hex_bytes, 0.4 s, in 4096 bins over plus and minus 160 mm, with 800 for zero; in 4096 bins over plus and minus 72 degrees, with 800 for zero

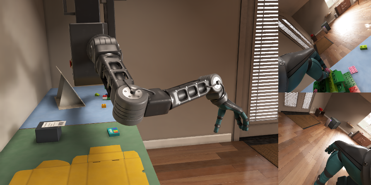R 354 408 1028, 0 100 0, 97 0 25, 96, tips 15 -12 123, 21 106 124, 4 106 125, -13 107 122. L -235 410 2127, 9 99 6, -99 10 -7, 2, tips 15 -35 124, 16 -59 125, 7 -45 62, -10 -43 56. Base. Camera 1334, -1 23 97, 100 3 0

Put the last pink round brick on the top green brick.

8008008008008008000008008008008008008008008008008008008007F07E87D6800800800E447E49518567D169886E80080080D80080780D800800800
